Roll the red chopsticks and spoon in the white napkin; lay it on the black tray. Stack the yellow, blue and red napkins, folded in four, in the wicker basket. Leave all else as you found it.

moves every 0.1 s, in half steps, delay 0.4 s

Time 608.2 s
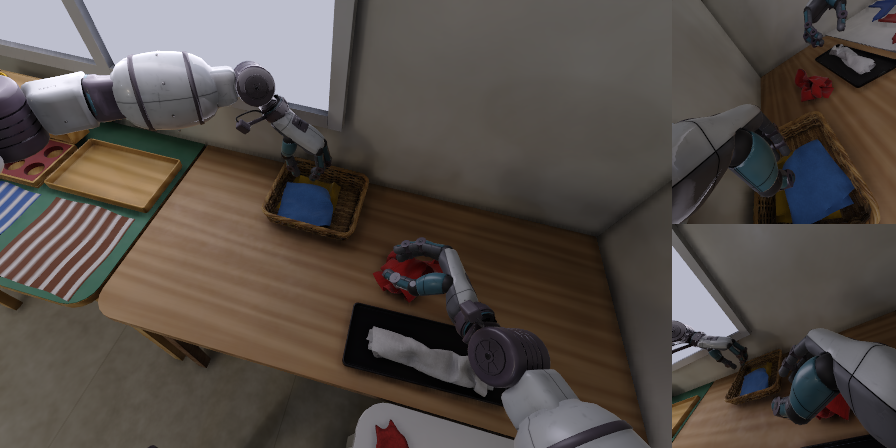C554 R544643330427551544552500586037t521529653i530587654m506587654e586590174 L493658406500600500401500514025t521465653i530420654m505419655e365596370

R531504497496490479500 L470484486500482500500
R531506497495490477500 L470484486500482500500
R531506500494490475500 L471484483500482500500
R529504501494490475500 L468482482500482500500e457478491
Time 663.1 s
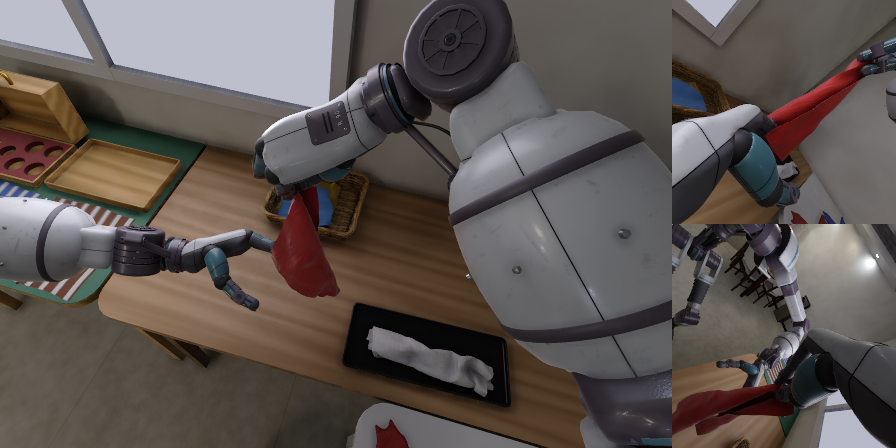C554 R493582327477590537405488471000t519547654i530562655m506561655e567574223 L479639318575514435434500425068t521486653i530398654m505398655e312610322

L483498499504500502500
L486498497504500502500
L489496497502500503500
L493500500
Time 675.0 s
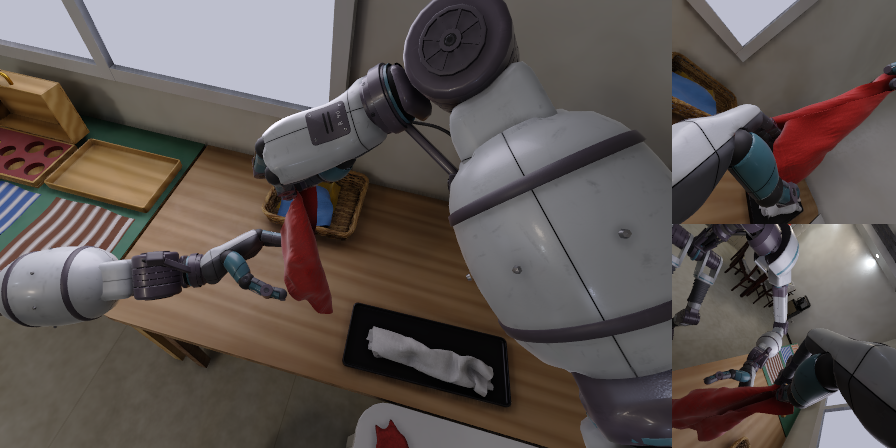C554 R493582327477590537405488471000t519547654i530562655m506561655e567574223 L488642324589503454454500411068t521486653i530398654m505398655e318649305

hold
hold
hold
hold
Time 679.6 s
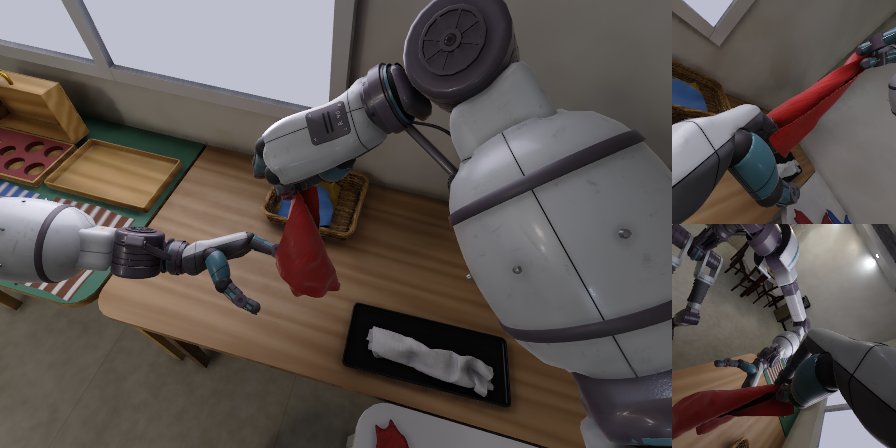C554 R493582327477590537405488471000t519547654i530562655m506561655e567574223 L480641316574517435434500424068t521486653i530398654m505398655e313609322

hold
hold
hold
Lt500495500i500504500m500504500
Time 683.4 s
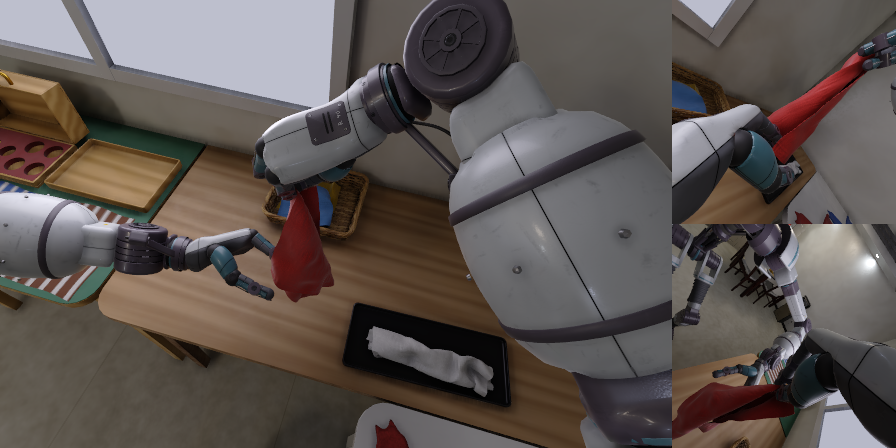C554 R493582327477590537405488471000t519547654i530562655m506561655e567574223 L481640318574518435434500425018t521461653i530423655m506423654e314608323

Lt500495500i500506500m500505500
Lt500495500i500506500m500505500
Lt500496500i500506500m500505500
Lt500496500i500506500m500505500
Lt500496500i500506500m500505500
Lt500495500i500506499m500505500
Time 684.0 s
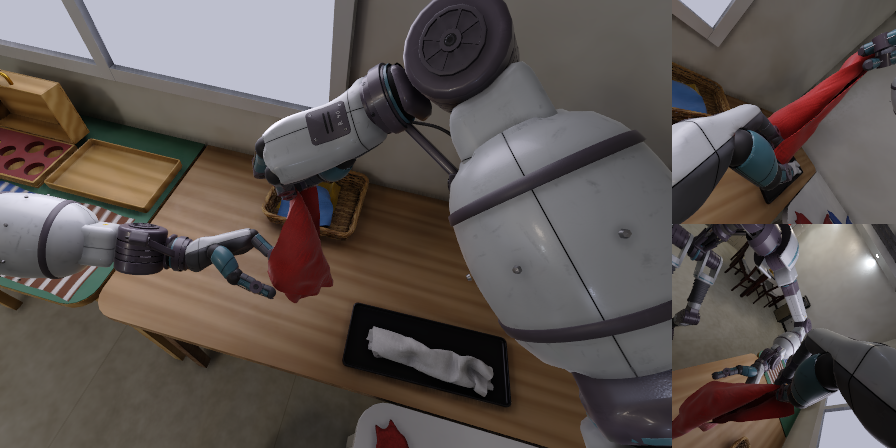C554 R493582327477590537405488471000t519547654i530562655m506561655e567574223 L481640318574518435434500425008t522456653i530428655m506427654e314608323

Lt500495500i500506499m500505500
Lt500494500m500505500
Lt500495498m500501499
Lt501488496i499510496m500503498
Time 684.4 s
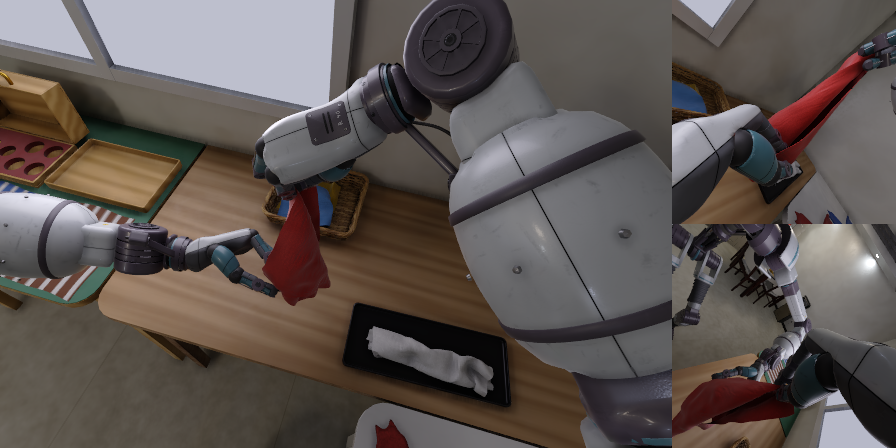C554 R493582327477590537405488471000t519547654i530562655m506561655e567574223 L481640318574518435434500425000t522452654i530434656m506433655e314608323

Lt501483494i499514495m501504498
Lt502481494i499514495
hold
hold
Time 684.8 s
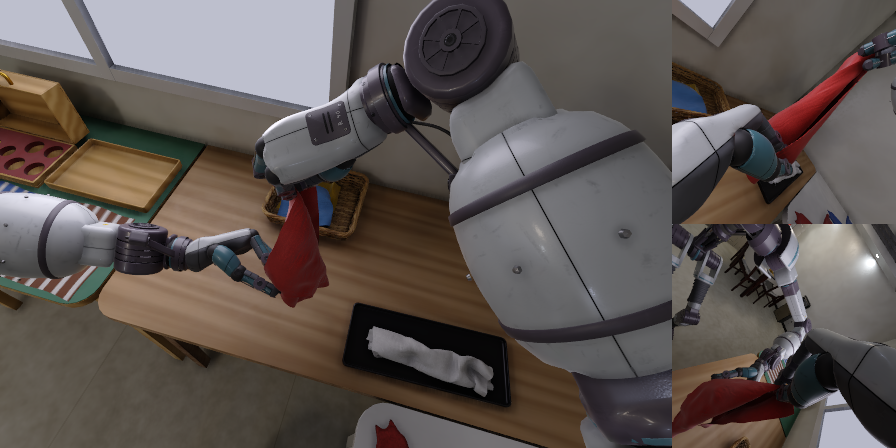C554 R493582327477590537405488471000t519547654i530562655m506561655e567574223 L481640318574518435434500425000t521451654i530435656m506438654e314608323

hold
hold
hold
hold
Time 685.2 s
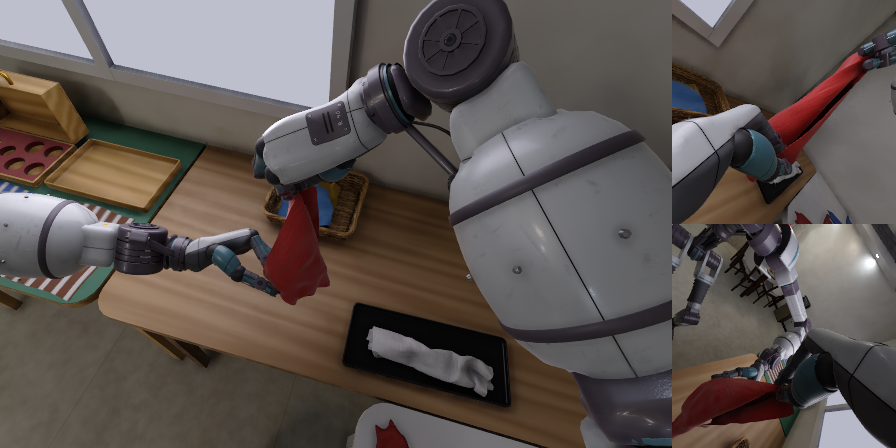C554 R493582327477590537405488471000t519547654i530562655m506561655e567574223 L481640318574518435434500425000t521449654i531436655m506440654e314608323

hold
hold
hold
hold
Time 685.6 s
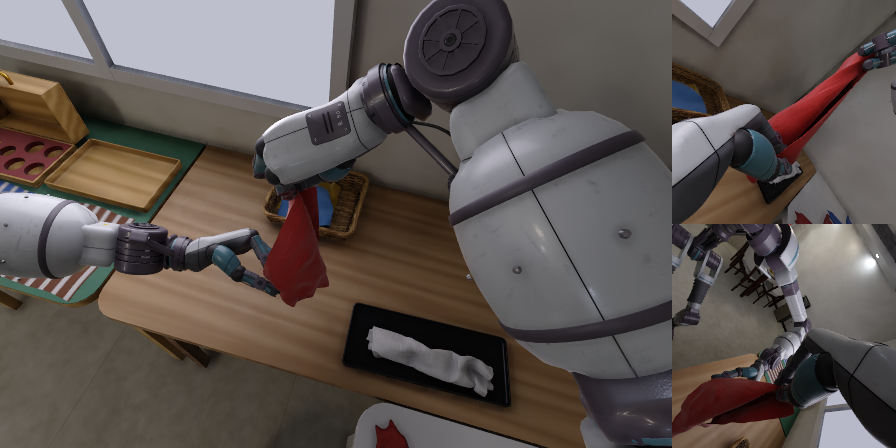C554 R493582327477590537405488471000t519547654i530562655m506561655e567574223 L481640318574518435434500425000t521449654i531436655m507440654e314608323

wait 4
R502500499498508501500 L497498502504500502500
R505502497497516502500 L492496502505500504500
R506502494498518504500 L489492502506498506500
R506502494498518504500 L488492500506498506500
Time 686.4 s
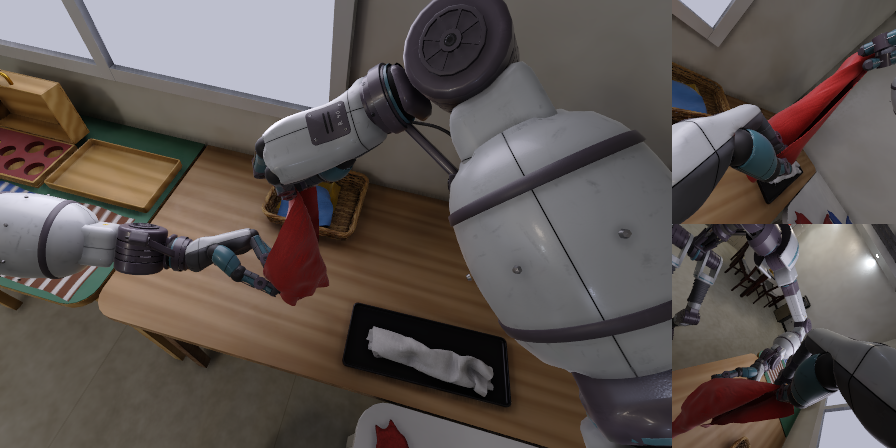C554 R493582327477590537405488471000t519547654i530562655m506561655e567574223 L481640318574518435434500425000t521449654i531436655m507440654e314608323

R504502495496518505500 L487494501507500507500
R504502495495518503500 L488494503507500507500
R505504497496518505500e510494478 L490492504507498507500
R505502497496520505500 L489492502507498507500
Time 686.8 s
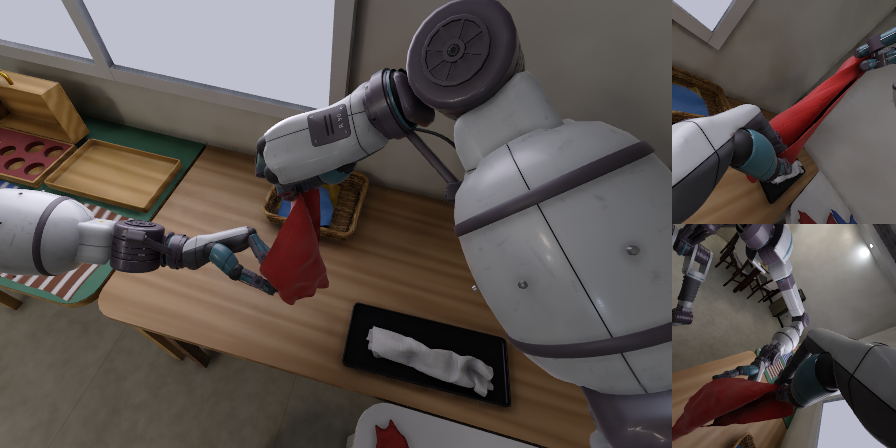C554 R494583326480590538403487479000t519547654i530562655m506561655e568574220 L480639318574522436435500424000t521449654i531436655m507440654e313605323

R506502494496520505500 L489492502507500507500
R506502494496520505500 L489492502507500507500
R506504494495520503500 L489492502507500507500
R507504496495522503500 L489492502507500507500
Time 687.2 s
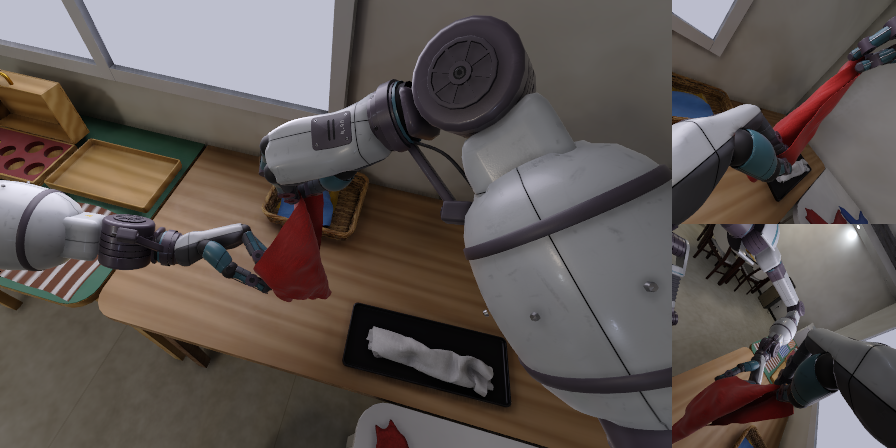C554 R495583325482591537402483493000t519547654i530562655m506561655e570574215 L477638319573528438436501424000t521449654i531436655m507440654e311598324

R504504495496522505500 L488492500507500507500
R504504495496522505500 L488492500508498509500
R506502494494524506500e508488474 L488492503508498509500
R504502495494524506500e508486471 L489490502508500509500
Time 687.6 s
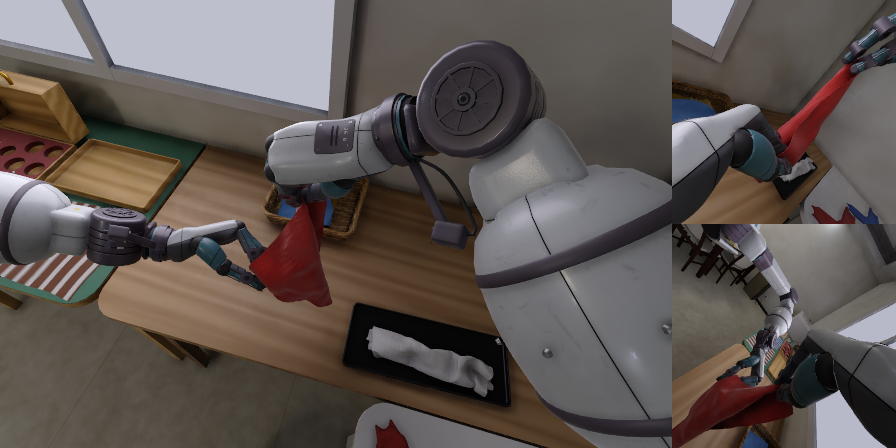C554 R496584324485592536402480508000t520547654i530562655m506561655e572574210 L475637319572535440436501423000t521449654i531436655m507440654e310591324

R504504495496524505500 L488490503508500509500
R504506495496524505500 L488490503508498509500
R505506492493524504500 L489490502508498509500
R506504494493526504500 L488488500509500511500
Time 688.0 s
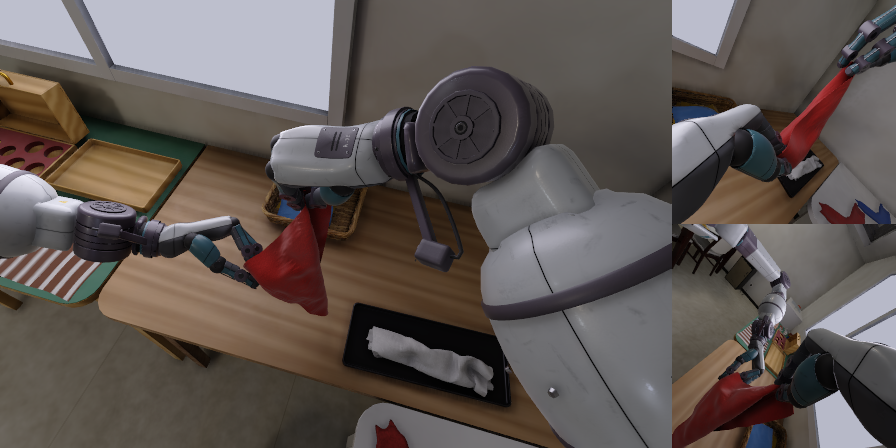C554 R497585323487593535406478525000t520547654i530563655m506561655e574572205 L473635320571542443437502423000t521449654i531436655m507440654e309583324

R504504495494526506500 L488488500509500511500e505436497
R504506495494526506500 L488488503511498510500e509442495
R505506492494526506500e503482475 L488490503511498510500e503444493
R506508494493528504500 L487490501509498511500e505444492
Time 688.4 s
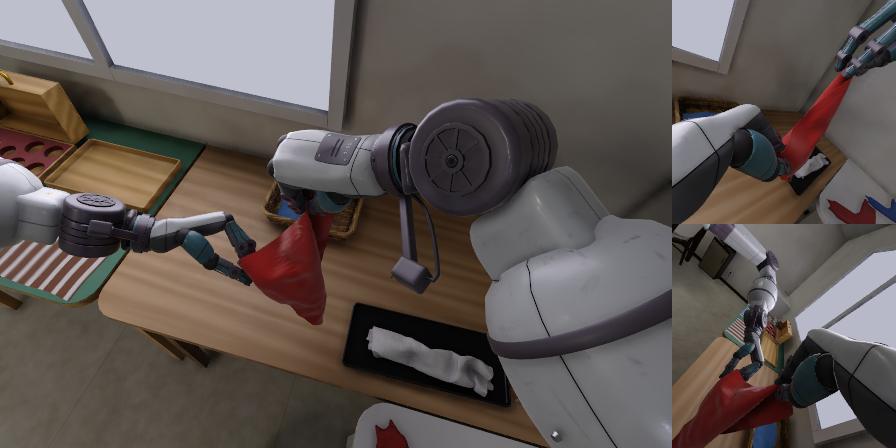C554 R498586322490594533413476542000t520547654i530563655m506561655e575570200 L470634320569549447438502422000t521449654i531436655m507439654e309574323

R504502495495528503500t502512497 L489484502509500511500
R503508493496524505500t502511497 L489488502509500511500
R502506496498516504500 L494492501507500507500
hold
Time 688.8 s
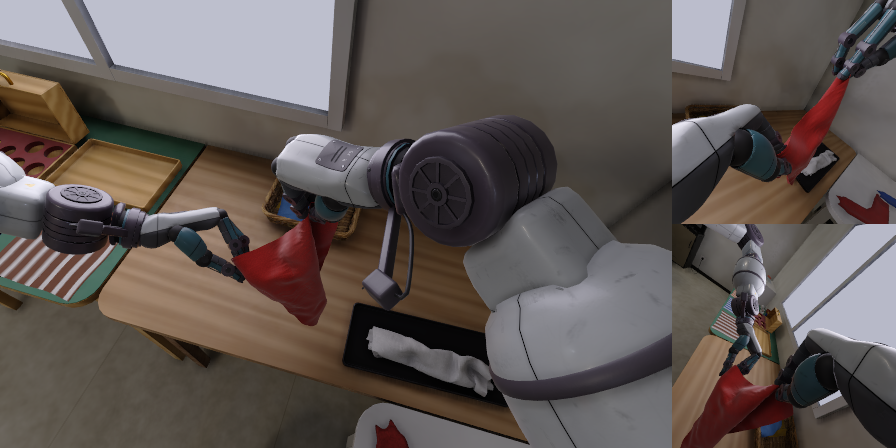C554 R499588321492595530424475560000t520547654i530563655m506561655e576568195 L467632321565558451438503422000t520449654i531436655m507439654e309562322

hold
hold
R500500500
hold
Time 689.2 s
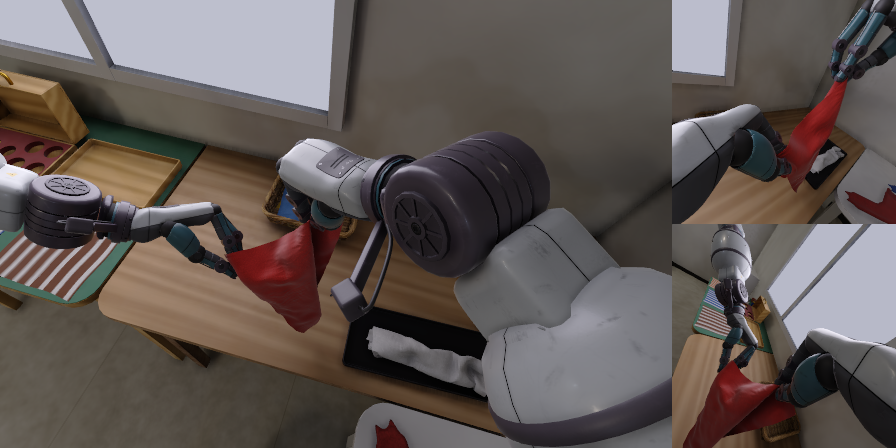C554 R500588320494596528436475572000t520547654i530563655m506561655e577564191 L465629321562564455438504421000t520449654i531436655m507439654e310552321

R501500497
R501500497
hold
hold
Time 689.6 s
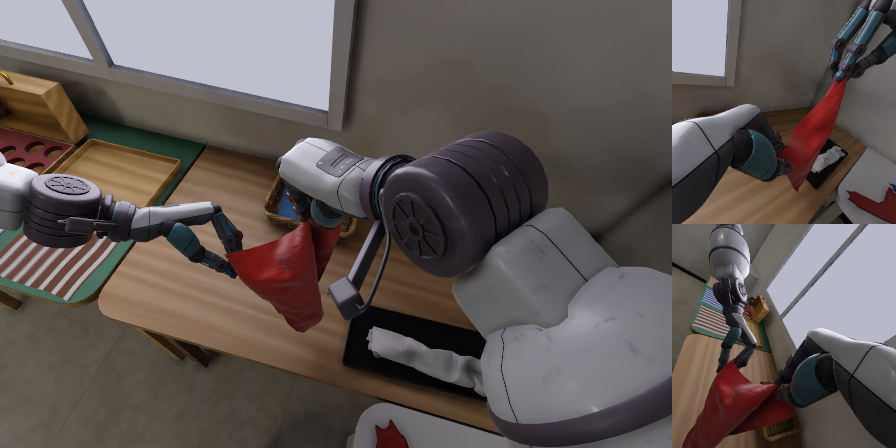C554 R500588320494596528436475573000t520547654i530563655m506561655e577564192 L465629321562565455438504421000t520449654i531436655m507439654e311552321

hold
R502502499497510502500 L496494500503498505500
R504506495493522504500 L489490502508498509500
R505506492493526504500 L488484500511498510500e502458487
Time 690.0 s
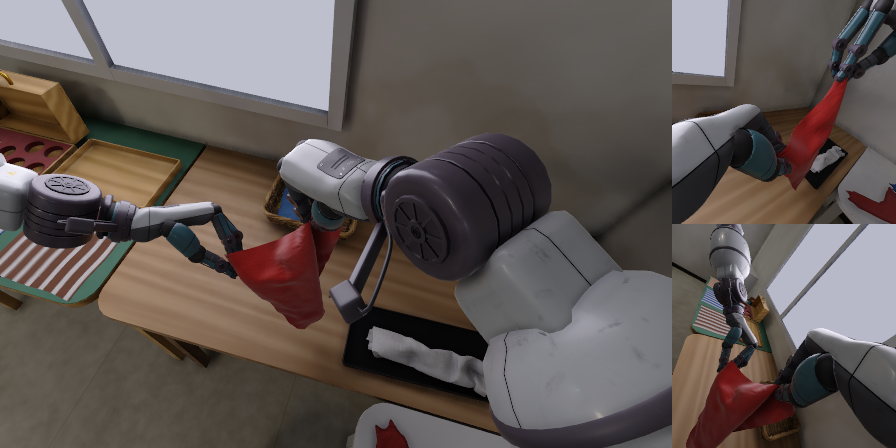C554 R500588319494596528436475572000t520547654i530563655m506561655e577564191 L465629321562565455438504421000t520449654i531436655m507439654e311552321

R505506492495526503500 L488486500511498510500e502460487
R503508493494526506500 L487484501510498513500e505456485
R504510495494528506500 L486484504510498513500
R505510492493526504500 L488484503513498513500
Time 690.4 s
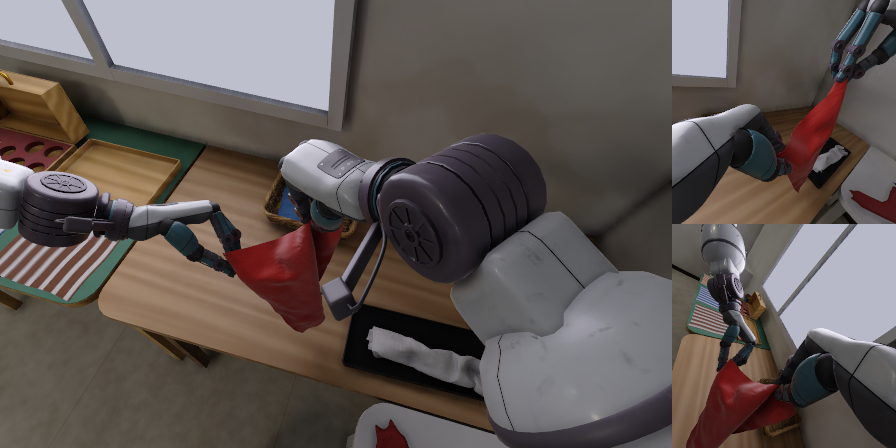C554 R501589319495596526442476578000t520547654i530563655m506561655e577563190 L464628322560568457439504421000t520449654i531436655m507439654e311547320

R505510492495526503500t502512496 L489482502514498515500e511448484
R505510492495524503500t502511497 L488482500513498513500e503466486
R503510493495524503500 L487482501513498513500e491488489
R503512493493524504500 L485482502513498513500e491490489
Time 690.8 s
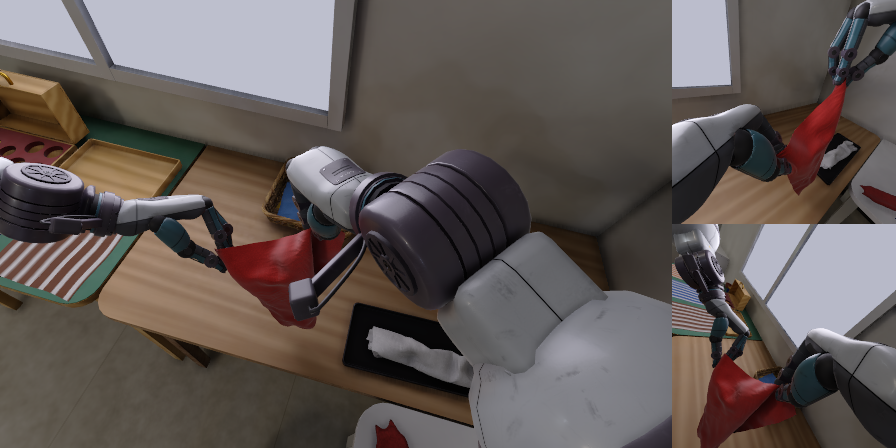C554 R502591318495597523459478588000t520547655i530563655m506561655e577561189 L461625322555575464440506420000t520449654i531436655m507439654e311539317

R503512493493522504500 L487480501511500514500e497480488
R502512492495520503500 L488480500514498515500e498478489
R504514491497518502500 L488478500515498517500e501482490
R504514491497516502500 L488476500515498517500e500488493
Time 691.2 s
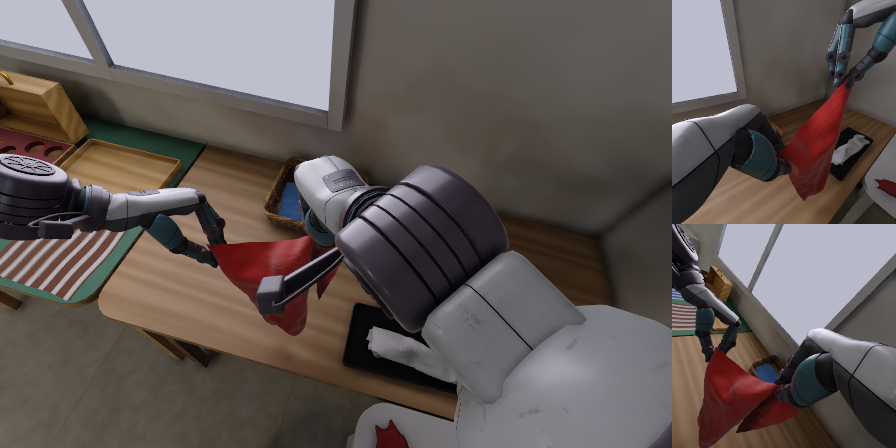C554 R503593316496598519476480595000t521547654i530563655m506561654e577559188 L458622323548583472441508420000t520448654i531436655m507439654e311533314

R504514491497516502500 L488478503515498517500e500492496
R500514493497516502500 L488476503514498515500e501496497
R499516491497514502500 L489478502514498515500e501500502
R499516491497510502500 L491478501514498515500e505502504
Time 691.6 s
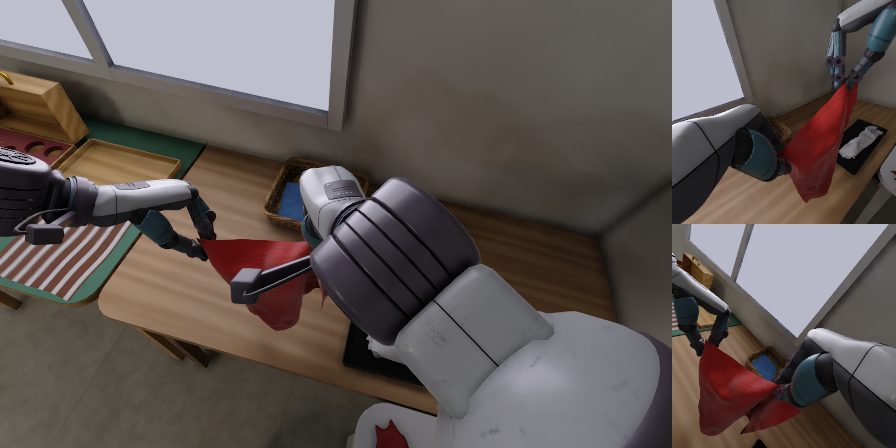C554 R503596314496599516491484598000t521547654i530563655m506561654e576559188 L455618324540590481441509420000t520448654i531436655m506439654e311530311

R499518491498506501500 L491478501514498515500e505502504
R500516493498506501500 L493478500514498515500e509504506
R499514494 L494478501514498515500e510502508
R498514492498504501500 L494480501513496513500e516496507
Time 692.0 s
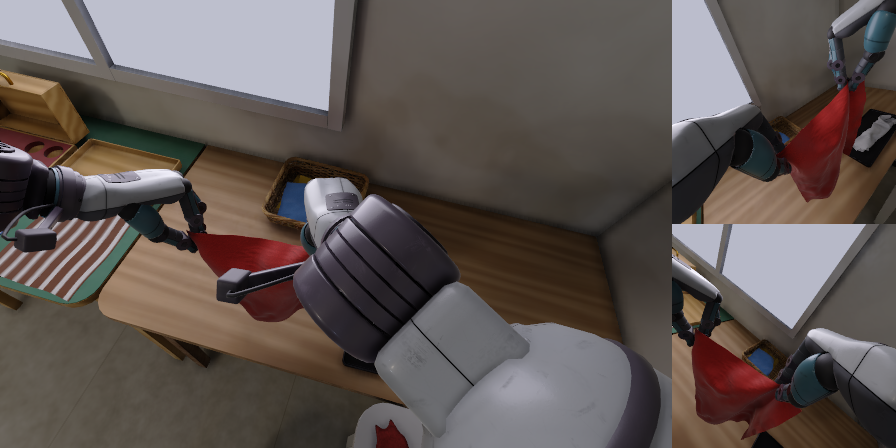C554 R503599312496599514503486599000t521547654i530563655m506561654e576559188 L452613324529595491441511420000t520448654i531436655m506439654e310529311

R498516492498504501500 L494480501512496512500e515488502
L497486499508498509500e511490503
L499494498e506496501
Le500498500
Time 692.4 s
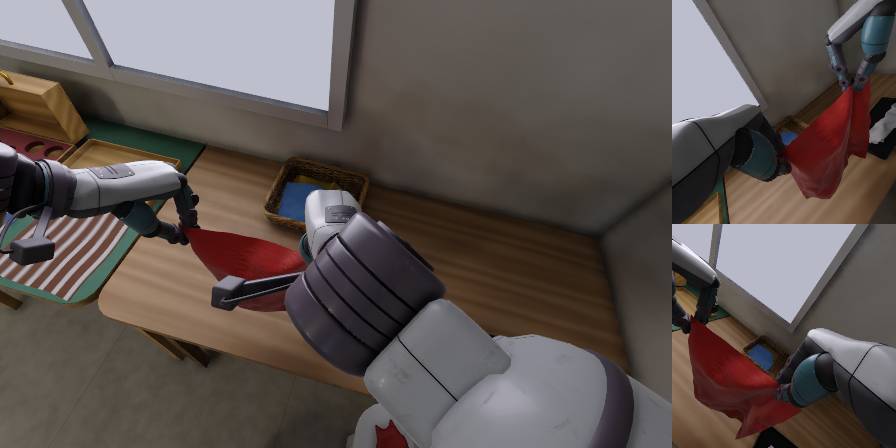C554 R503602311495599513507487599000t521547654i530563655m506561654e577560188 L450609325519598502441513420000t520448654i531436655m506439654e312530312

hold
hold
hold
hold
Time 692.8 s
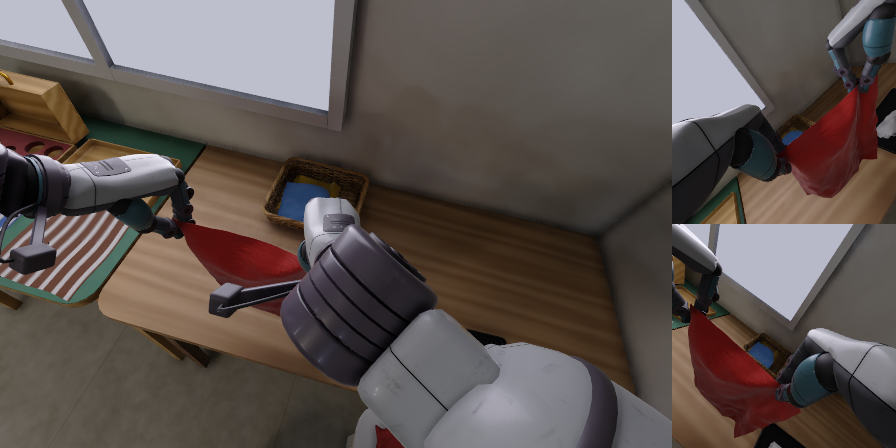C554 R503604310495599513509488599000t521547654i530563655m506561654e577560187 L449606325513599508441514420000t520448654i531436655m506439654e314529313

hold
R499500503
hold
hold
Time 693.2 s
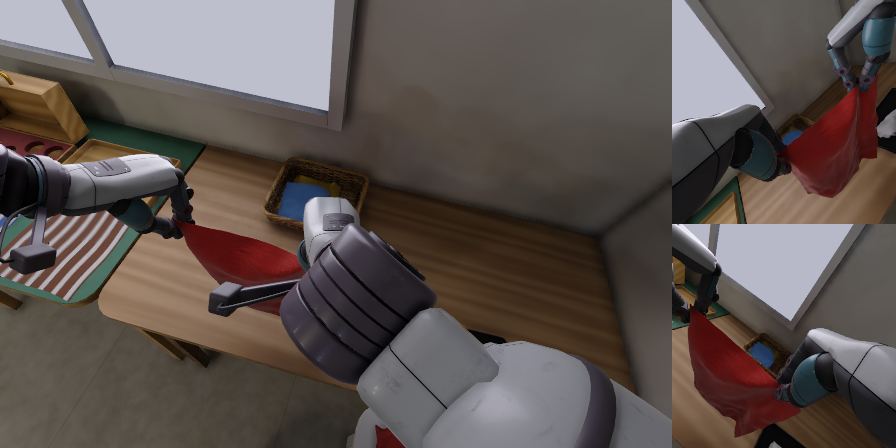C554 R503604310495599512509488599000t521547654i530563655m506561654e577560188 L449606325513599507441514420000t520448654i531436655m506439654e314528313

hold
hold
hold
hold
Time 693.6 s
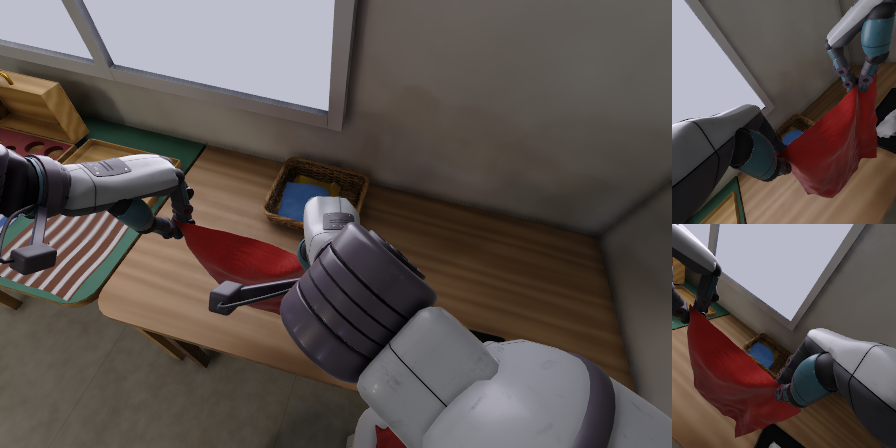C554 R503604310495599512509488599000t521547655i530563655m506561654e577560188 L449606325513599507441514420000t520448654i531436655m506439654e314528313

R493502485495500503500 L493504488493502500500e488520503
R488502472489498509500 L486508473486502499500e475544509
R485502465486496511500 L480512468482502502500e471552511
R483502466485496509500t501512497 L480512468482502502500e475550509
R486504466485496509500t501511497 L483512468482502502500e476548507
R487506468483494511500 L483512468479502501500e477548505
R489508467484494512500t502513496i499492497m500497499 L485514467479502501500e480548505
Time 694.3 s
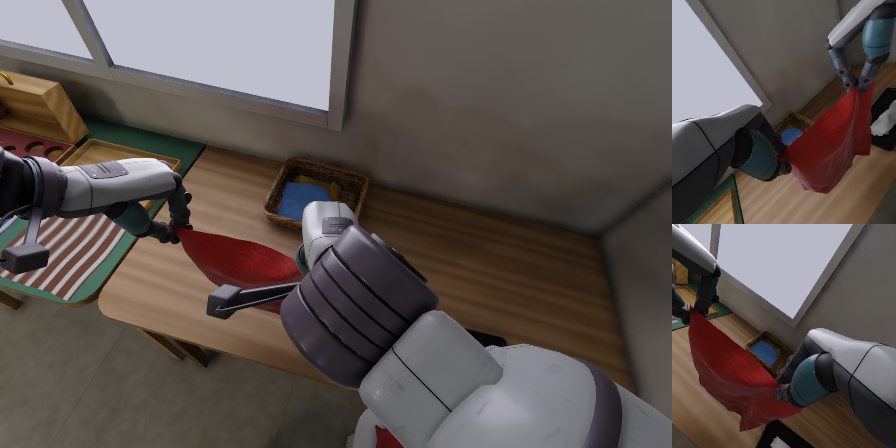C554 R502605307492599509509492599000t521547654i530563655m506561654e577560187 L447607322513599503441510420000t520448654i531436655m506439654e311533313

R488510465484496512500t502514496i499491497 L485516465479502501500e483546506
R489510462481496512500t501512496i499491497 L485516465479502501500e484546505
R489512462480496510500t501510497i499492498 L487516463479502504500e490538506
R488514458477498509500t501511496i499492497 L486520459477502505500e496528505
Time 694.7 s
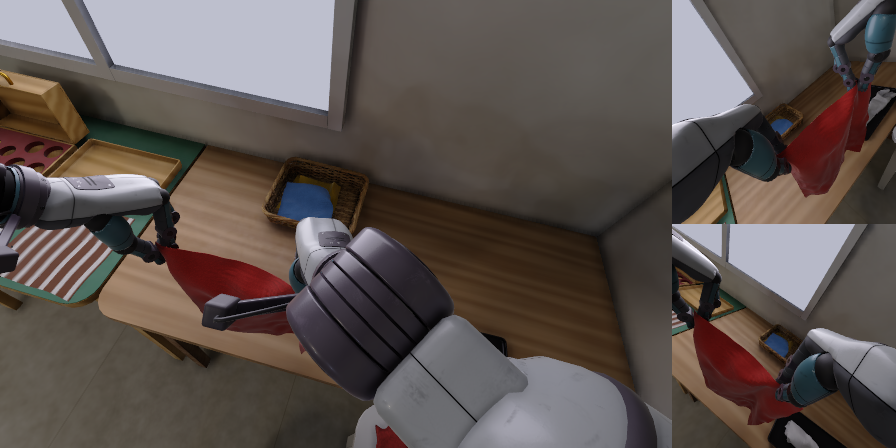C554 R498606299485599498505503600000t521547655i530563655m506561654e577560184 L443609315512599489440499420000t520448654i531436655m506439654e306543315

R489518455476500507500t501511497 L487522456475500506500
R488522453474500507500t502513496 L487524452474500507500
R487528452474500507500t502512497i500494498e498498504 L485526453473500510500
R488530458472500508500t502513496i500493497 L486528459473500510500
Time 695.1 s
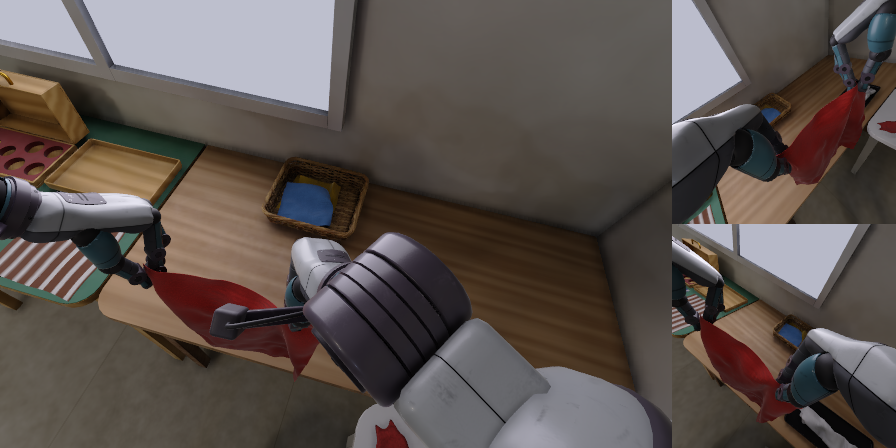C554 R495608291477596485502516599000t521547654i530563655m506560655e578561182 L440613307511596475439487422000t520448654i531436655m506439654e303552316

R489532467472500508500t502515495i500492497 L490532469474500507500
R494538483478500506500t502516495i499491497m500497498 L496538482478500506500
R499546494484500505500t502515495i499492497 L499544494484500505500e505514509
R501556502t501512497i499494498m500499499 L500554500490500504500e505516509
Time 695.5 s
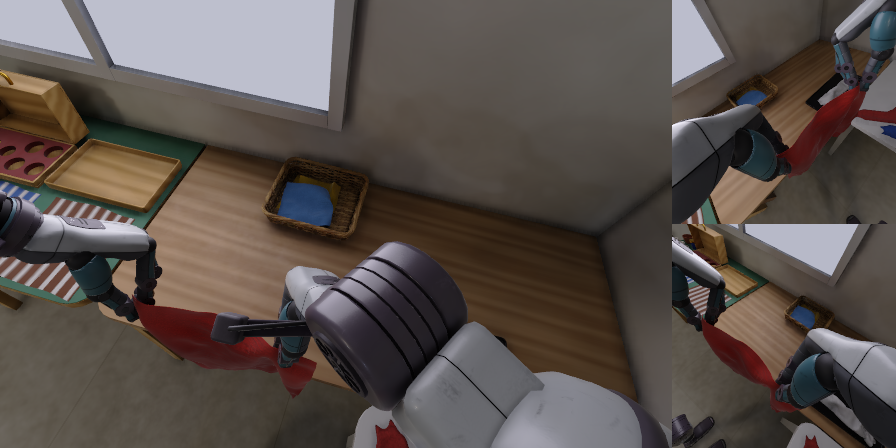C554 R492612280472591468500533594000t521547654i530563655m506560655e578562182 L437617296506590458440470426000t520448654i531436655m506439654e303555317

R501562502496500500500 L501560502e505518509
R500562504 L502564503
R501558506m501498499 L501558506
R503548512506500499500 L503548512505500497500
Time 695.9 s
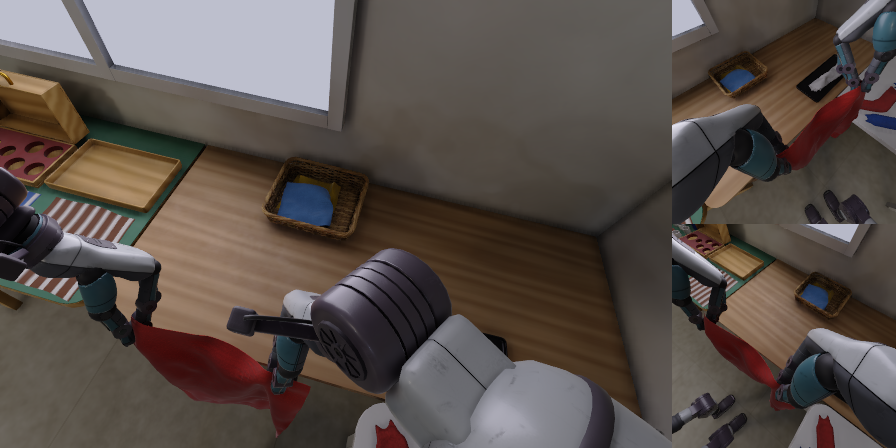C554 R491620275468583455498547588000t521547654i530562655m506560654e578564184 L436625291502583444441456432000t520448654i531436655m506439654e304559318

R505534520512500497500e500508500 L505534520511500495500
R510522536516500495500 L509522534516500495500
R514518550520500495500 L515518547520500495500
R517522558520500495500t502513496i499491497m500497499 L517520555520500495500
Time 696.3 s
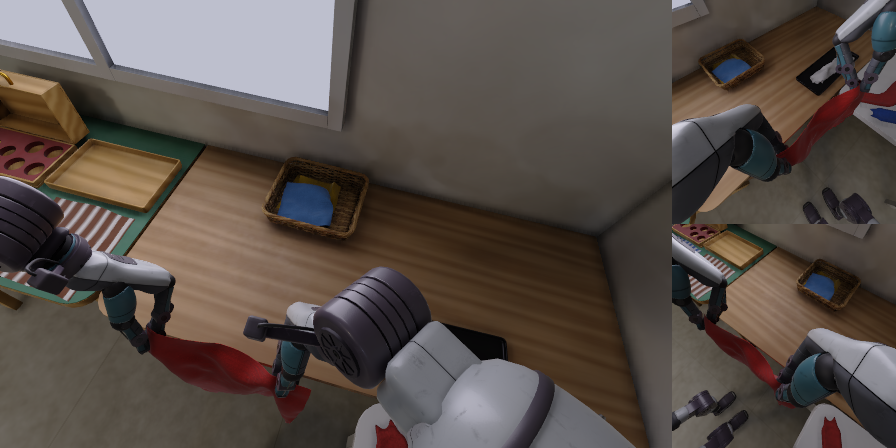C554 R491633276468582453498550587000t520548654i530564655m506561654e578570187 L436638292501582443442454433000t520448654i531436655m506439654e306563320

R518520559520500495500t502514495i499490496m500496498 L517518555520500495500
R516522556516500495500t502516495i499489496e498508520 L514520550516500495500e508502505
R515522552512500497500t502517495e496504521 L512522547511500495500
R513524548510500496500t502518494i499487495m500495497 L512522542510500496500
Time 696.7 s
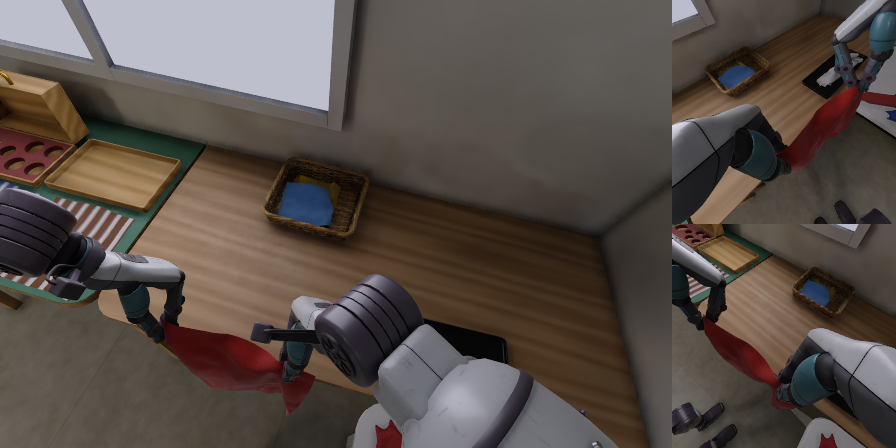C554 R493639283470587461499540591000t521548654i530564655m506561655e578572188 L438644299504587451440463429000t520448654i531437655m506439654e307565321

R512524547510500496500 L514522541510498496500
R511530545508500498500 L512528539508498498500
R513528544509500499500i500487495 L511526540508500498500
R513526544509502499500t502514496i500490497m501497499 L510524539508500498500
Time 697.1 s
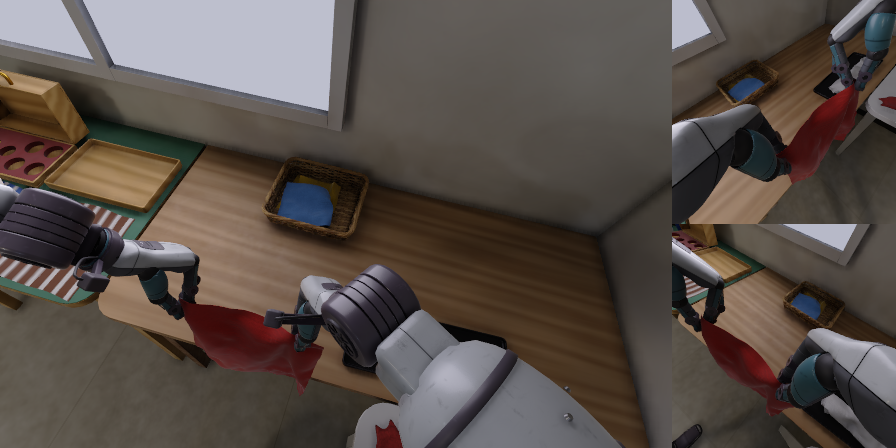C554 R497644296473592471500530595000t520548654i530563655m506560654e577574193 L441649310507592461439473426000t520448654i531437655m506439654e308566322

R514526541508502498500t502512496i500491497 L511522538508500498500
R511524540508500498500t502511497i500492497m501498499e495508522 L513520537
R511522540508500498500t502513496i500492497m500498499e493506523 L511522538505500497500e511506510
R511522540506500499500t501511497i499493498e493508523 L510520536505500497500
